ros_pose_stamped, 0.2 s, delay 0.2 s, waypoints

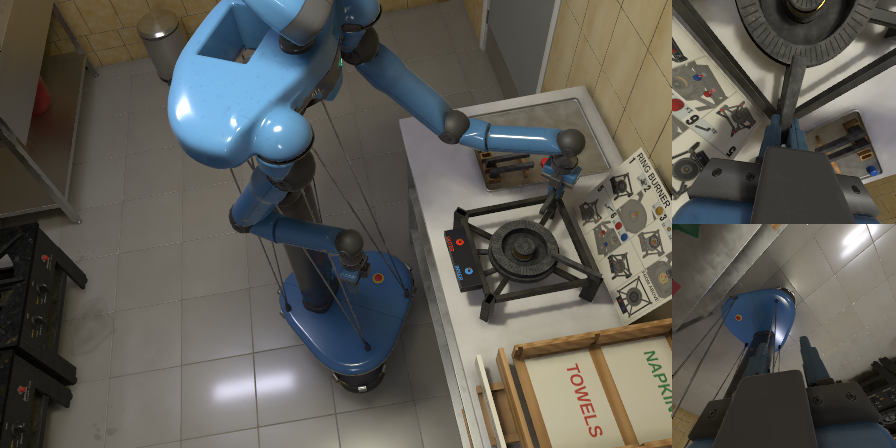R 195 -217 109, 0 0 -100, 0 -100 0, 44. L 664 219 179, 0 0 -100, -97 25 0, 13. Base. Camera 633 -944 1716, -30 47 -83, 92 37 -12
right_pose: {position: {x: 0.1953, y: -0.2167, z: 0.1087}, orientation: {x: -1.000, y: -0.002, z: 0.000, w: 0.000}}
right_gripper: {position: 0.0444}
left_pose: {position: {x: 0.6642, y: 0.2186, z: 0.1786}, orientation: {x: 0.613, y: -0.790, z: -0.002, w: 0.001}}
left_gripper: {position: 0.0134}
base: {forward: 0.0000, left: 0.0000, turn_left: 0.000}

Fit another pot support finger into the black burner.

right_pose: {position: {x: 0.1952, y: -0.2164, z: 0.1085}, orientation: {x: -1.000, y: -0.002, z: 0.000, w: 0.000}}
left_pose: {position: {x: 0.6645, y: 0.2185, z: 0.1671}, orientation: {x: 0.615, y: -0.788, z: 0.000, w: 0.000}}
left_gripper: {position: 0.0004}
base: {forward: 0.0003, left: -0.0004, turn_left: 0.000}
